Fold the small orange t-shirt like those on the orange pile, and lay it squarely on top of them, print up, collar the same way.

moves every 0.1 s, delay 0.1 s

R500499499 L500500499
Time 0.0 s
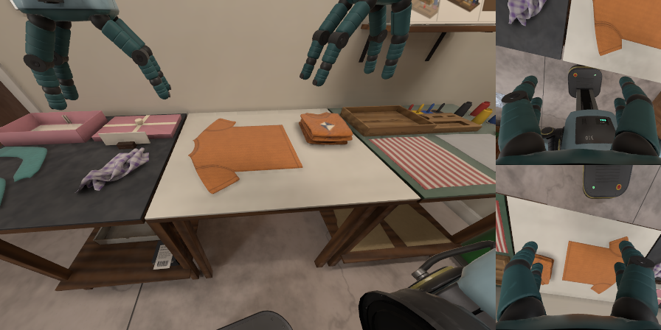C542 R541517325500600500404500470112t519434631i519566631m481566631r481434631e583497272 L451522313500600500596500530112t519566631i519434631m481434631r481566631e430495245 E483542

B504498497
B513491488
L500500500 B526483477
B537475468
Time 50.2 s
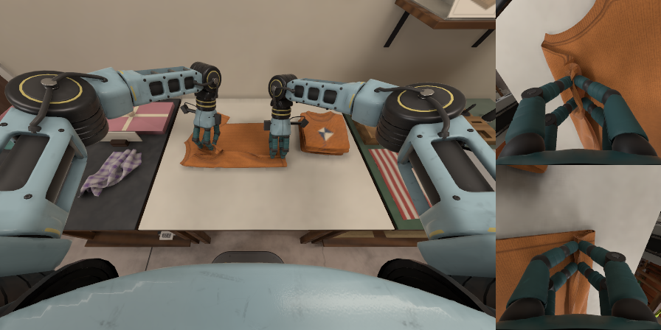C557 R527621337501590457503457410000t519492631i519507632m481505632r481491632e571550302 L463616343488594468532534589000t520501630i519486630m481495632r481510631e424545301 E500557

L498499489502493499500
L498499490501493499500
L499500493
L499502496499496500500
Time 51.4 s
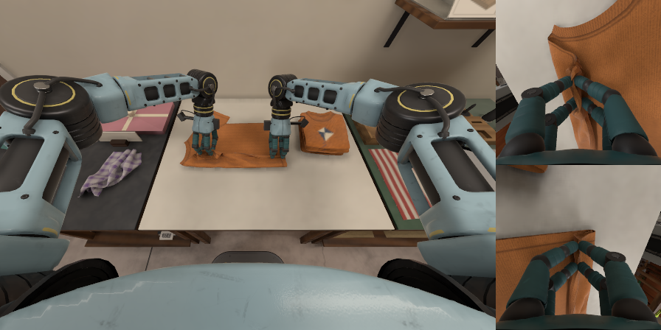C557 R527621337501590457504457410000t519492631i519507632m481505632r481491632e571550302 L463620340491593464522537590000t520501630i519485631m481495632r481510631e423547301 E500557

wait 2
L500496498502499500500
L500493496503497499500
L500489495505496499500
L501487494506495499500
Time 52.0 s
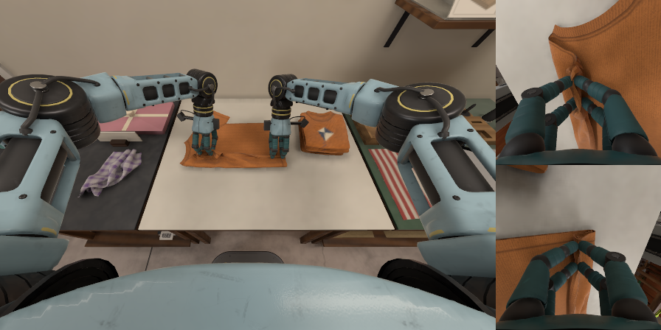C557 R527621337501590457504457410000t519492631i519507632m481505632r481491632e571550302 L463618340492594465521535591000t520501630i519485631m481495632r481510631e420545300 E500557

L500486493507495499500
L501486491507494499500e484486492
L501485489508493498500e483483491
L501486487508493498500e481485489
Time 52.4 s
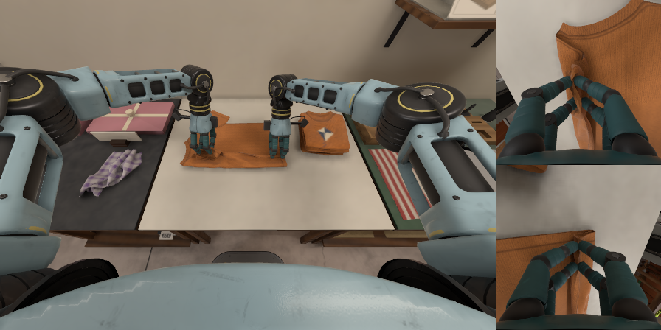C557 R527621337501590457503457410000t519492631i519507632m481505632r481491631e571550302 L463614338495596473515528595000t520501630i519485631m481495632r481510631e415540297 E500557

L501487485508492499500
L501489484507490499500
L501490483507489500500
L502491481507488500500
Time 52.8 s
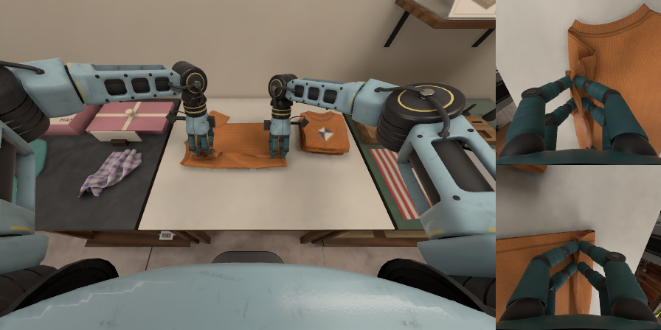C557 R527621337501590457503457410000t519492631i519507632m481505632r481491631e571550302 L463610334498598482506518598000t520501630i519485631m481495632r481511632e408536293 E500557

L501492479507488500500
L501493477507487500500m500544458
L502496476506487500500
L502497475506487500500
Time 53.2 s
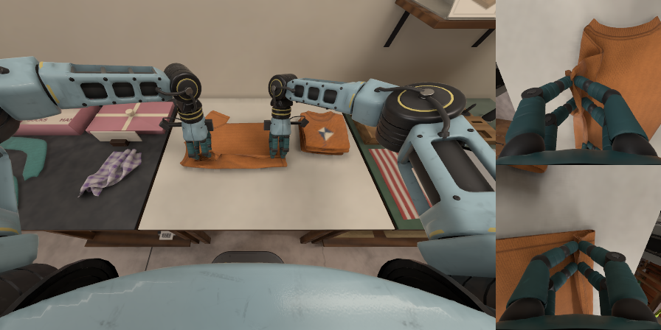C557 R527621337501590457503457410000t519492631i519507632m481505632r481491631e571550302 L464608327500600490492510599000t519501630i519485630m481495632r481511632e403533289 E500557

L502500475505487500500
L502502475504487501500
L501504475503487501500
L501506475503487501500
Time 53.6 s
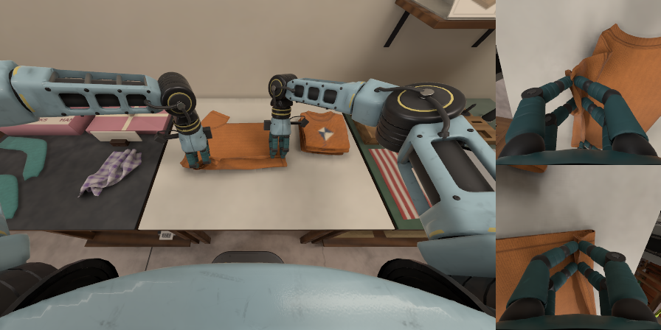C557 R527621338501590457503457410000t519492631i519507632m481505632r481491631e571550302 L464608320501600496478504597000t519501630i519486630m481495632r481511632e399531286 E500557

L501507476503487501500
L501508477503488501500
L501509479502489501500
L501511481501491500500
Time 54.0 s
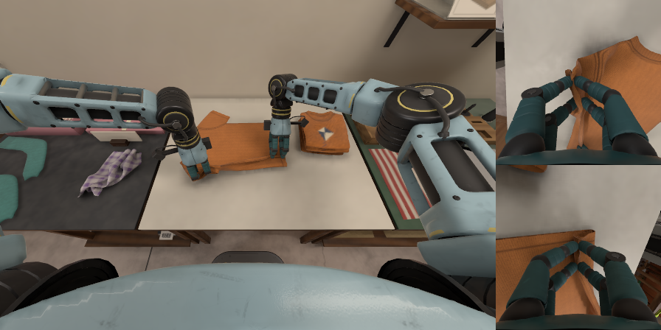C557 R527621338501590457504457410000t519492631i519507632m481505632r481491631e571550302 L464610312500600500464500593000t519501630i519486630m481495632r481511632e397531284 E500557

L501512483500492500500e501501501
L500513485500493500500
L500512487500494500500
L500511488500495500500
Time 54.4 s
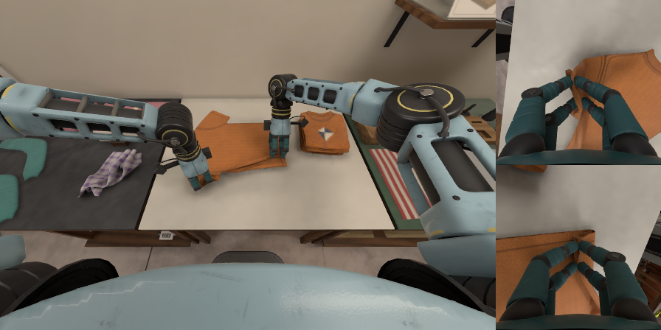C557 R527621338501590457504457410000t519493631i519507632m481505632r481491631e571550302 L465615307500600501456500590000t519501630i519486630m481495632r481511632e397532284 E500557

hold
L501504495
hold
hold
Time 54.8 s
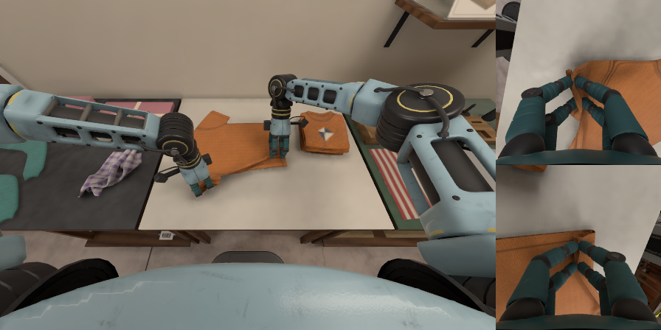C557 R527621338501590457504457410000t519493631i519507632m481505632r481491631e571550302 L465617305500600501453500588000t519501630i519486630m481495632r481511632e397533285 E500557

hold
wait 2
L500498502500501500500
L499496506499503500500
L499494510499504500500
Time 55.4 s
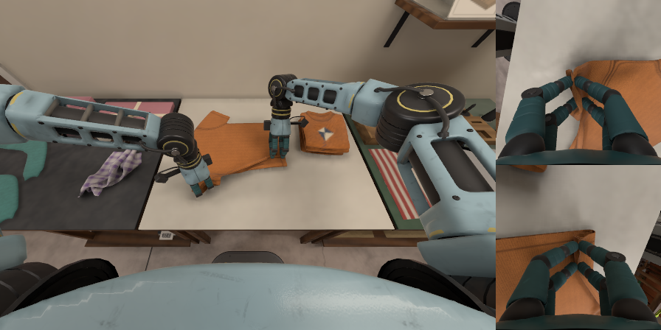C557 R527621338501590457504457410000t519493631i519507632m481505632r481491631e571550302 L465617306500600500454500589000t519501630i519486630m481495632r481511632e397533285 E500557

L500493512499505500500
L500493513499506499500
L500493514499507499500
L499493515498508499500
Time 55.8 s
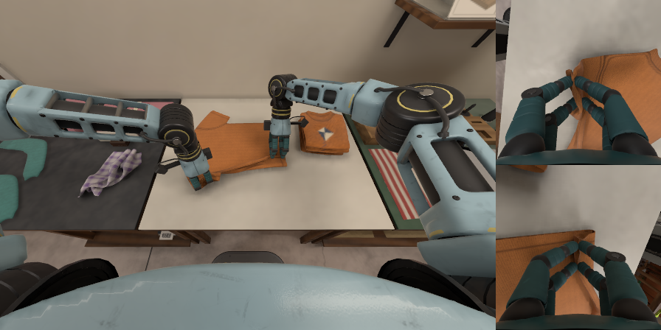C557 R527621338501590457504457410000t519493631i519507632m481505632r481491631e571550302 L465615310501600498460502591000t519501630i519486630m481495632r481511632e397533285 E500557

L499493517498508499500
L499495517497509499500
L500496517496509499500
L500496517495509499500
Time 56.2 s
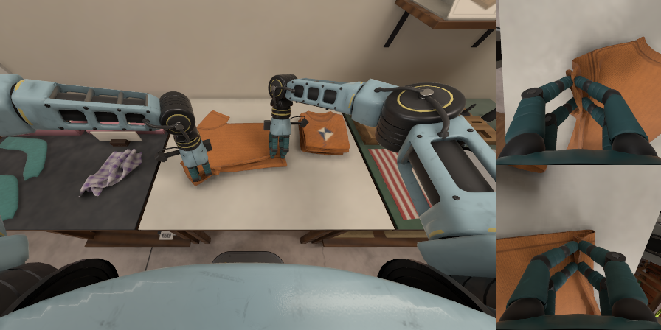C557 R527621338501590457503457410000t519493631i519507632m481505632r481491631e571550302 L464613316502600495469506595000t519501630i519486630m481495632r481511632e398533286 E500557

L500496516494509499500
L499497517494509498500
L499497517494510498500
L499498517494510498500
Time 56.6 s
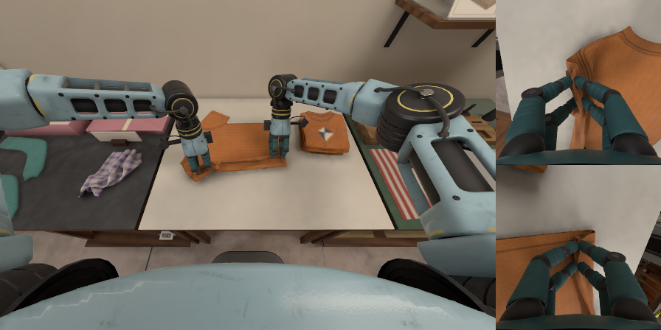C557 R527621338501590457503457410000t519493631i519507632m481505632r481491631e571550302 L464612321502599487479513597000t519501630i519486630m481495632r481511632e401535289 E500557

L500499517494510499500
L500500516494510499500
L500501517494510499500
L499503517494511499500
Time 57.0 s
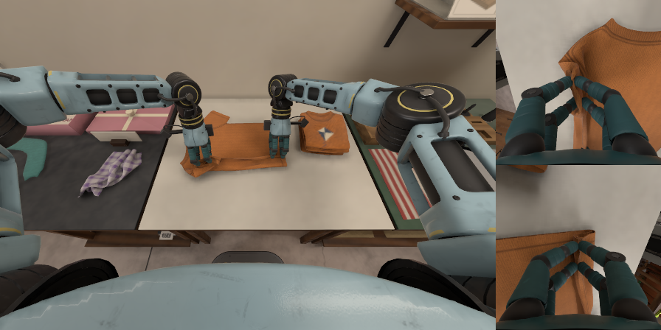C557 R527621337501590457503457410000t519493631i519507632m481505632r481491631e571550302 L464612327502598479491521597000t519501630i519485631m481495632r481511632e405537292 E500557

L499504517494510500500
L500505516494510500500
L500505515494510500500
L500505514494510500500
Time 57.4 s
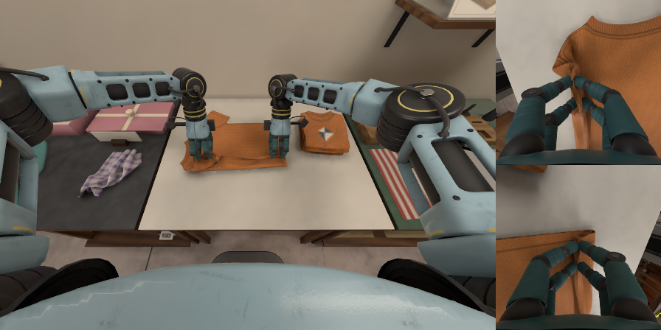C557 R527621337501590457503457410000t519493631i519507632m481505632r481491631e571550302 L463614333499596472502528596000t519501630i519485631m481495632r481510632e411540296 E500557

L500505514495509500500
L500506513495508500500
L500507512495508501500
L500508511495508501500
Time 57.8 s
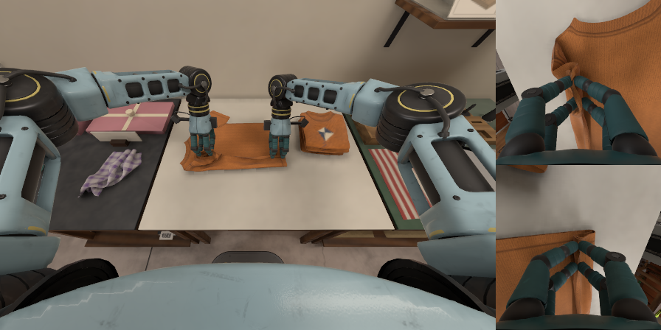C557 R527621337501590457503457410000t519493631i519507632m481505632r481491631e571550302 L463616337496594465511535593000t520501630i519485631m481495632r481510631e418543299 E500557

L500508511496508501500
L500508509496507501500
L500507508497506501500
L500507506497505501500
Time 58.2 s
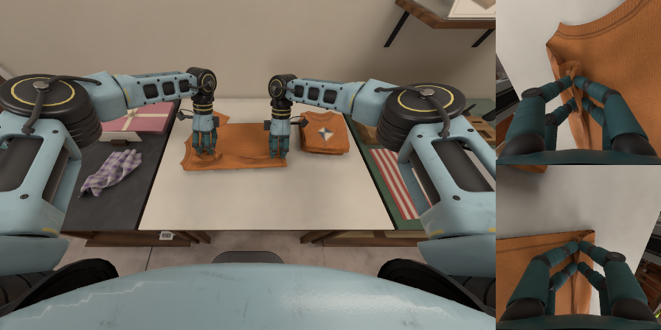C557 R527621337501590457503457410000t519493631i519507632m481505632r481491631e571550302 L463618341492592461518540590000t520501630i519485631m481495632r481510631e425547301 E500557

L500506504498504500500
L501504502499503500500
hold
hold
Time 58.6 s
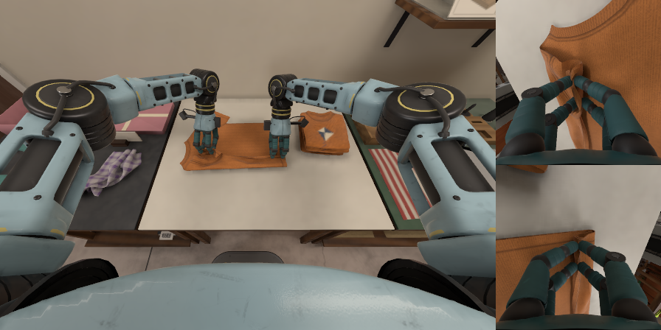C557 R527621337501590457504457410000t519493631i519507632m481505632r481491631e571550302 L463620342491591459521542588000t520501630i519485631m481495632r481510631e428549302 E500557

L500499499
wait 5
R500500500502500500500t500531478i500455459m500457460r500543463 L500500500502500500500t499473479i500543467m500543460r500456463
R500500501504500500500t500519488i500468477m500470477r500530479 L500500501503500499500t499486489i500532481m500530477r500468478
R500500502505500500500t500498497i500496494m500498494r500504495 L500500501505500499500t499507499i500508496m500502495r500494495
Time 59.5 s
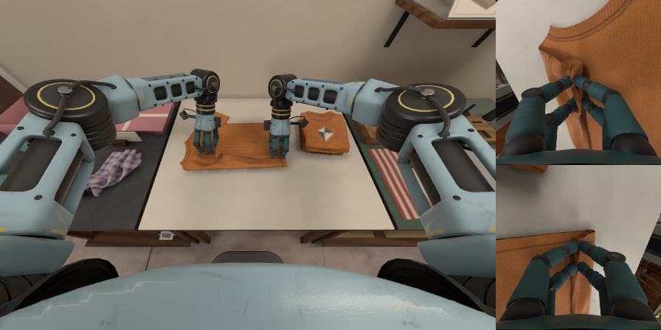C557 R527621338501591459503459409000t518492631i519507632m481505632r481491631e572550302 L463620342490591461521540589000t520501630i519486631m481495632r481511631e428549302 E500557

R501500502506500500500t500486500i500514498m500515499r500488499 L500499501505500499500t499520501i500493500m500484499r500510499
R500500502506500500500t500485501i500516499m500518499r500485500 L500499501506500499500t499521502i500490501m500482500r500513500
R501499501506500500500t500487502i500516501m500518501r500484502 L500500502506500498500t499517502i500488502m500482501r500515501
R500500501506500500500t500495501i500507501m500508501r500493501 L500500502506500498500t500506501i500494502m500492501r500507501
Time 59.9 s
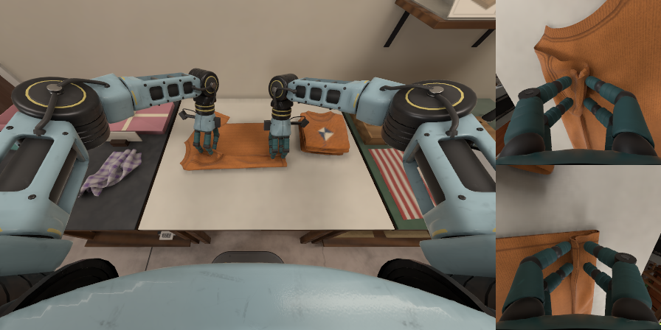C557 R527621339501594465503465406026t518478631i519520631m481521631r481479631e574548302 L463620343492594466522535591027t519523631i519479631m481479631r481521631e425547301 E500557

R500500501506500500500t500499500m500502500r500499500 L500499502505500498500t500499500i500498500m500499500r500502500
R500500502506500501500t500501500m500499500r500501500 L500499502505500499500t500498500r500499500
R501500502505500501500 L500500502505500499500i500501500e498494499
R501500502505500500500m500499500 L500500502506500499500
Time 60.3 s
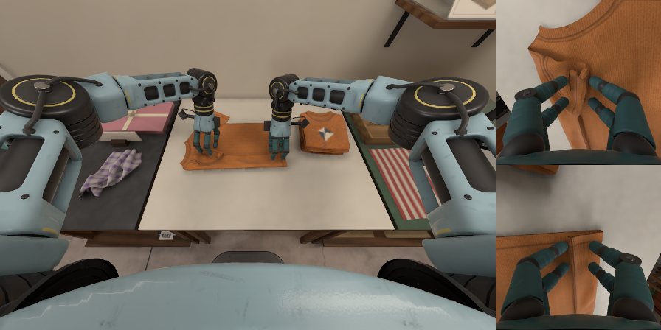C557 R527622340501596471504471404029t518478631i519522631m481523631r481478631e576547301 L463620345493596472523529593029t518522631i519477631m481477631r481523631e423546301 E500557

R500500501505500500500 L500500502506500499500
R500499501504500500500 L500499501504500499500
hold
hold
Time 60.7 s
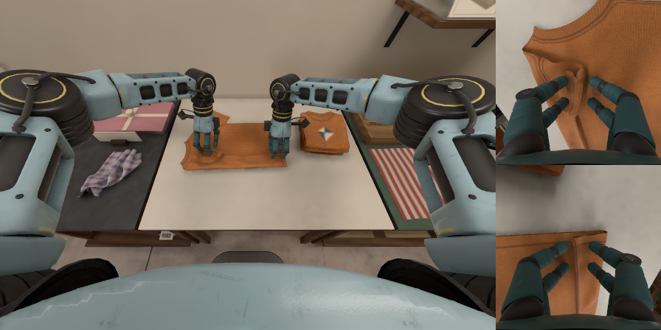C557 R527622341501597475504475403028t518478631i519522631m481522631r481478631e577546301 L463621346494597477523524594028t518522631i519478631m481478631r481522631e421544300 E500557

hold
R500499499501500500500 L499500498501500500500
R500498499502500500500 L499500497502501499500
R500497500503500500500 L499500496503501499500
R500496500503500500500 L499499495504501499500
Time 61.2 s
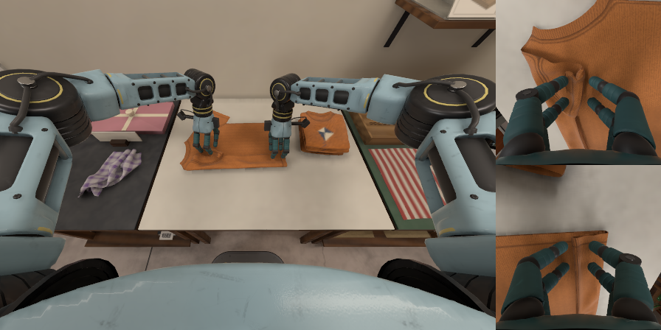C557 R527621341501597477504477403028t518478631i519522631m481522631r481478631e577546301 L463621345495598478524522595028t518522631i519478631m481478631r481522631e420544300 E500557

R500495501503500500500 L499499495504501499500
R501495501504500500500 L499500496505501499500
R501495502504500500500 L498500496505501499500
R501495502505500500500 L499501496505501498500
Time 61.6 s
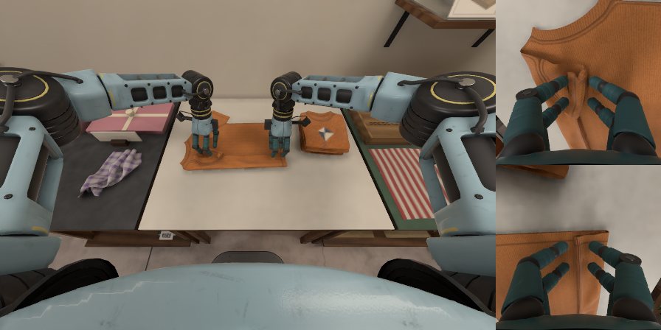C557 R527620342501598481504481402028t518478631i519522631m481522631r481478631e579544300 L463621344496599484525517595028t518522631i519478631m481478631r481522631e417542298 E500557

R500494503505500501500 L499501497506502498500
R500494503505500501500 L499501497506502498500
R500494504505500500500 L500501499507502498500
R501494505505500500500 L500502500507502498500
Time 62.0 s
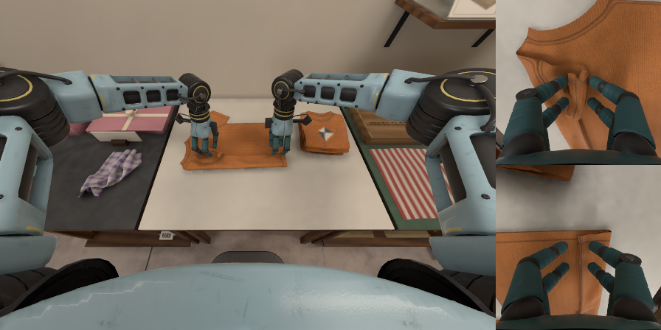C557 R527618343501599486504486401028t518478631i519522631m481522631r481478631e580543300 L462621344497600491527510596028t518522631i519478631m481478631r481522631e413541297 E500557

R501494505504500500500 L501502501507503498500
R501494506504500500500 L500502502506503498500
R501494508503500500500 L501501505505503499500
R500494509503500500500 L502501509503502499500
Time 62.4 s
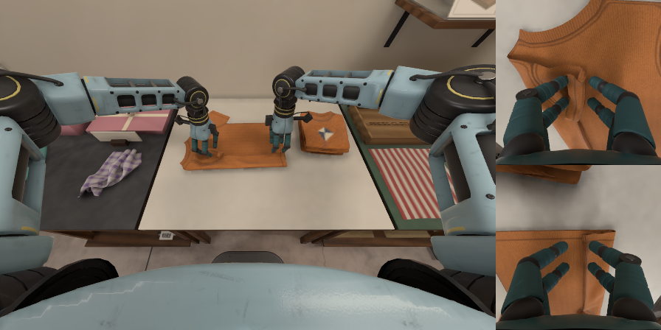C557 R527617346501600491504491400028t518478631i519522631m481522631r481478631e580542299 L463622345499600498530502595028t518522631i519478631m481478631r481522631e411541296 E500557

R500494510503500500500 L503501513502502499500
R500494511503500500500 L503500516
R501494512503500500500 L504500518502502500500
R501494512503500501500 L504499519502502500500
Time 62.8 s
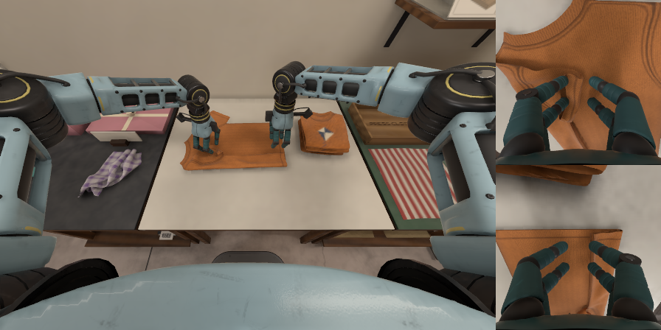C557 R527615350501600494504494400028t518478631i519522631m481522631r481478631e579541300 L464623350500600499532501595028t518522631i519478631m481478631r481522631e414542297 E500557

R501494513503500501500 L504499519
R501495513503500500500 L504499518501502500500
R501496513503500500500 L504499518501502500500
R500496512503500500500 L505499517501502500500
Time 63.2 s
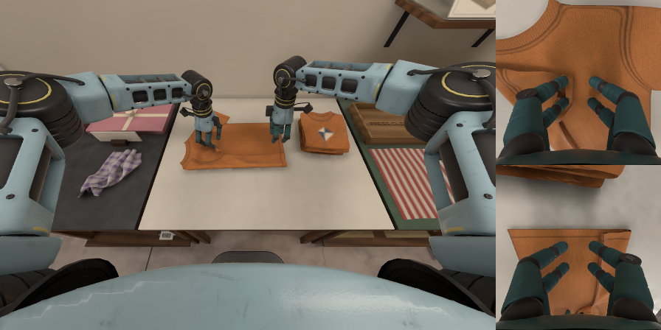C557 R527613354500600497504497400028t518478631i519522631m481522631r481478631e577541300 L465622357500600500535500594028t518522631i519478631m481478631r481522631e419544299 E500557

R500496512503500500500 L504500516501502500500
R501497511503500500500 L504500514500502500500
R501497511 L504499513
R501498510 L504498511501502500500
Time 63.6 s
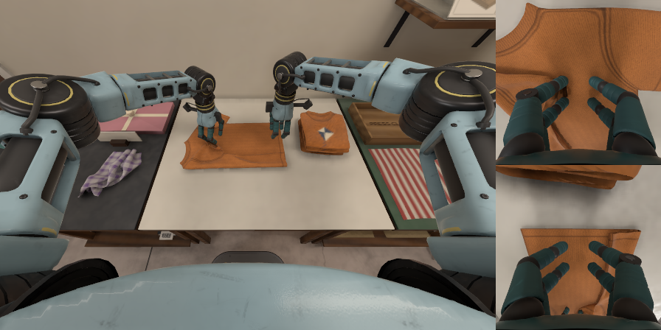C557 R528612358500600499504499400028t518478631i519522631m481522631r481478631e576542301 L466623362500600500536500593028t518522631i519478631m481478631r481522631e424546301 E500557

R500498509 L503495510501502500500
R501498509 L502493508
R501498508 L502490507
R500499508 L502489506500502500500
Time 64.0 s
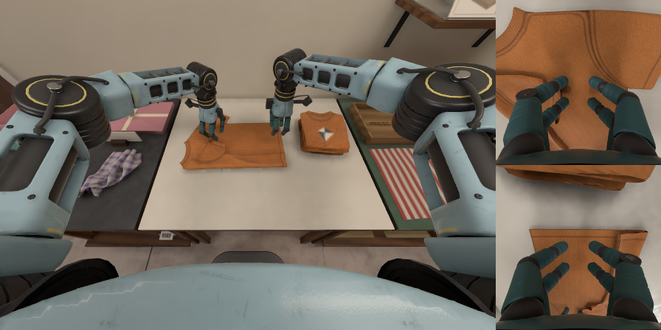C557 R528612362500600500504500400028t518478631i519522631m481522631r481478631e573543301 L467621365500600500538500592028t518522631i519478631m481478631r481522631e427547302 E500557

R500499507 L502488505
R501499507 L501488504
R501499505 L501489502501501500500
R501499504 L501490502
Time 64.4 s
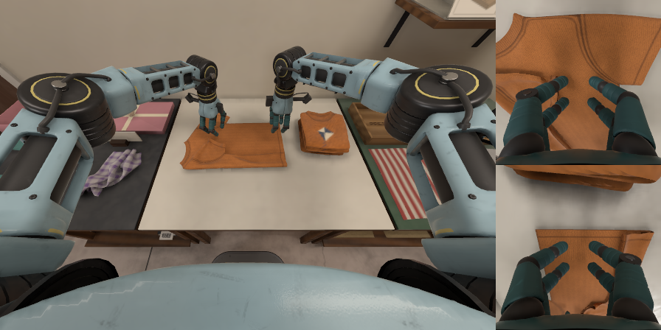C557 R528612364500600500504500400028t518478631i519522631m481522631r481478631e571543302 L468617367500600500540500592028t518522631i519478631m481478631r481522631e429546302 E500557

hold
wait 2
R500499499
hold
hold
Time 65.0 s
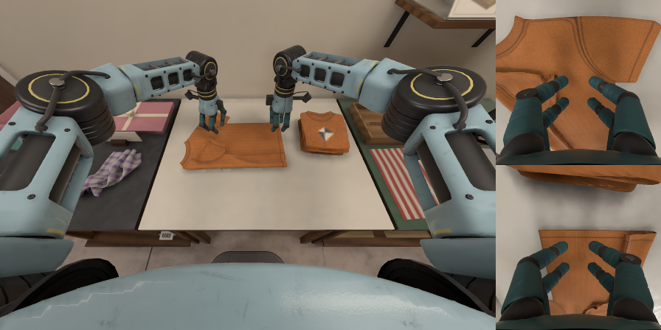C557 R528612365500600500504500400028t518478631i519522631m481522631r481478631e570544302 L468616368500600501540499592028t518522631i519478631m481478631r481522631e429545302 E500557

B503500500
B511500500
B523500500
B533500500
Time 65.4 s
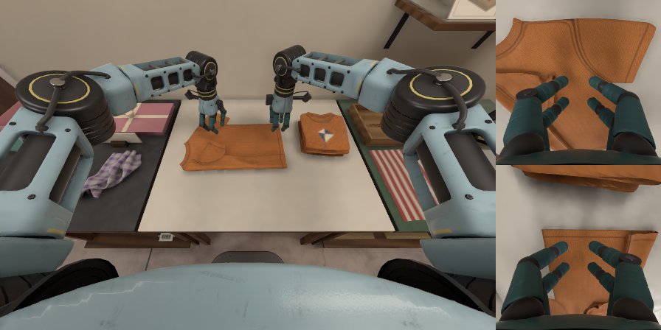C557 R528611366500600500504500400028t518478631i519522631m481522631r481478631e570544304 L468615369500600501540499592028t518522631i519478631m481478631r481522631e429546304 E500557

B540500500
B542500500
B540500500
B534500500
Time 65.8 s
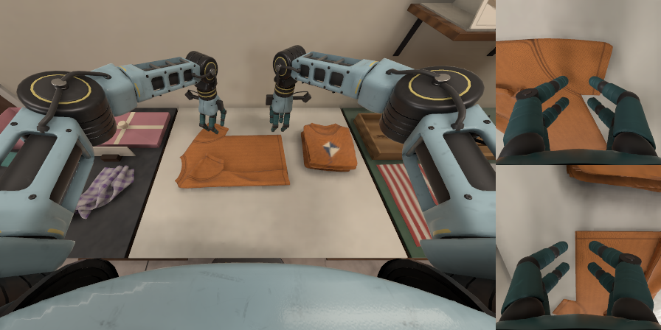C557 R528612365500600500504500400028t518478631i519522631m481522631r481478631e570544301 L468616367500600500540500592028t518522631i519478631m481478631r481522631e429545301 E500557

B524500500
B512500500
hold
hold
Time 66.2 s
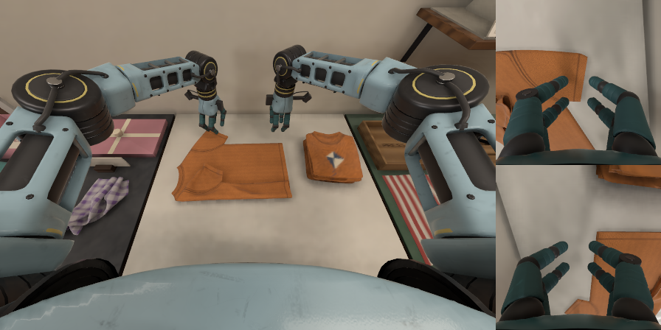C557 R528612365500600500504500400028t518478631i519522631m481522631r481478631e571543301 L468616367500600500540500592028t518522631i519478631m481478631r481522631e429545301 E500557

hold
hold
hold
hold
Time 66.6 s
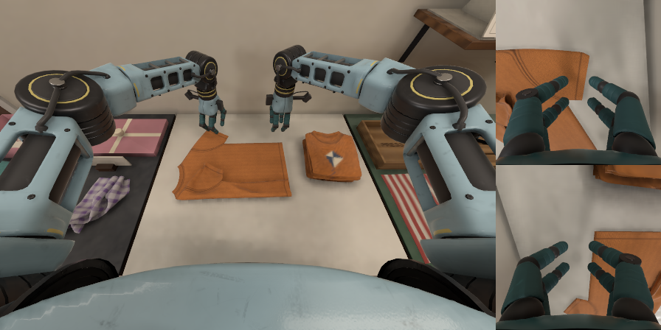C557 R528612365500600500504500400028t518478631i519522631m481522631r481478631e570544302 L468616368500600501540500592028t518522631i519478631m481478631r481522631e429545302 E500557

R500499498
hold
hold
hold
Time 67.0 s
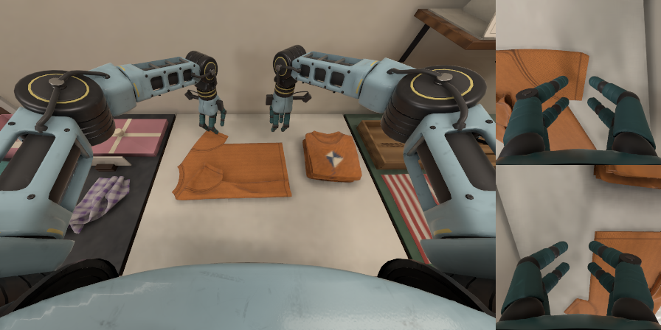C557 R528612365500600500504500400028t518478631i519522631m481522631r481478631e570544302 L468616368500600501540499592028t518522631i519478631m481478631r481522631e429545302 E500557

R500500496 L499500498t500501500i500498500m500499500r500501500
R500501492 L498501498500501500500
R499501488 L497502497500502500500
R499502486 L497503497
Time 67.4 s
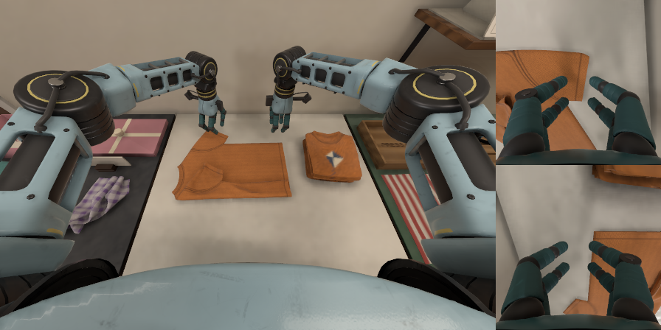C557 R528612364500600500504500400028t518478631i519522631m481522631r481478631e572543302 L467616367500600501541500591031t518523631i519476631m481477631r481523631e429546302 E500557

R498504484 L496504497500502500500
R499505484 L496505497500502500500
R499506483 L496506497500503500500
R499507483 L496506497500503500500
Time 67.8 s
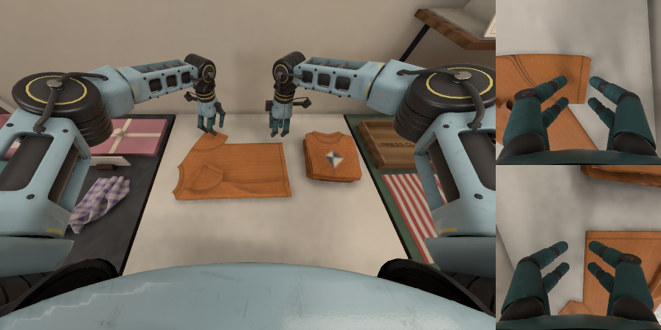C557 R527614359500600500504500400028t518478631i519522631m481522631r481478631e575542301 L466618367500600500543500590031t518523631i519476631m481477631r481523631e427546302 E500557

R499508484 L496506497500504500500
R498509486 L496507497
R499510488 L497507497500503500500
R499511489 L498507498500503500500
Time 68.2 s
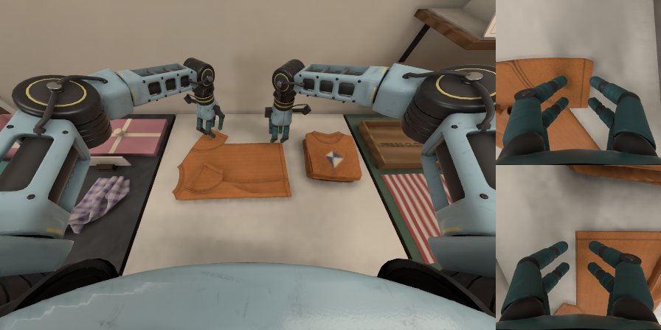C557 R527617355500600500504500400028t518478631i519522631m481522631r481478631e578543300 L465620366500600500546500589031t518523631i519476631m481477631r481523631e426547302 E500557

R499511491 L499507499500503500500
R500511493 L499507499
R500511496 L500507498500502500500
R500511497 L500506498500501500500
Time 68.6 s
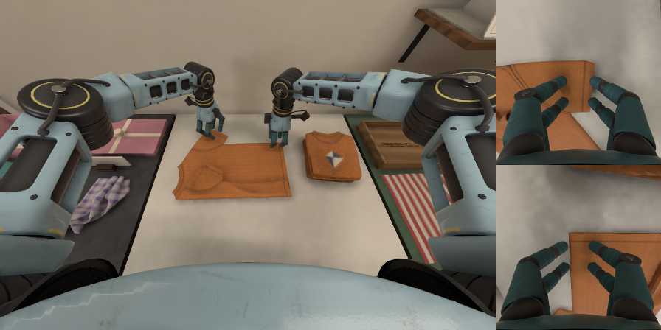C557 R527621352500600500504500400028t518478631i519522631m481522631r481478631e579544300 L465623366500600500549500587031t518523631i519476631m481477631r481523631e427549302 E500557

R500510498 L500506498
R500510499 L500505499
R500509499 L500504499
R500508499 L500504499
